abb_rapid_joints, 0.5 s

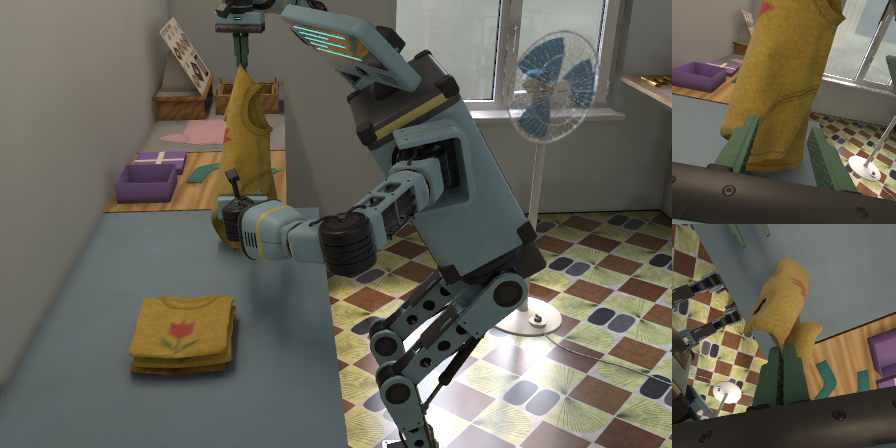R joints 167 8 -96 57 130 -115 -25, 477 -61 489, 0 -1 -100, 99 -16 0, 2. L joints 108 60 -90 111 -9 39 -96, 472 101 206, -1 -100 -9, -100 1 -1, 51. Torso joints 360. Base. Camera 349 1770 853, -5 -92 -40, -100 5 0
T_ROB_R: MoveAbsJ [166.9,8.2,-95.7,57.1,129.6,-114.9,-25.3], vmax, fine, tool0;
T_ROB_R: g_MoveTo 2.5;
T_ROB_L: MoveAbsJ [108.0,60.2,-89.5,110.5,-8.8,39.3,-95.9], vmax, fine, tool0;
T_ROB_L: g_MoveTo 50.5;
Set_torso [359.9];
Set_base [0.0,0.0,0.0];

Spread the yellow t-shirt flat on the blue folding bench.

T_ROB_R: MoveAbsJ [168.8,8.0,-99.4,57.1,132.6,-113.3,-9.3], vmax, fine, tool0;
T_ROB_R: g_MoveTo 3.0;
T_ROB_L: MoveAbsJ [108.2,60.3,-89.5,110.6,-8.8,39.3,-95.8], vmax, fine, tool0;
Set_torso [359.1];
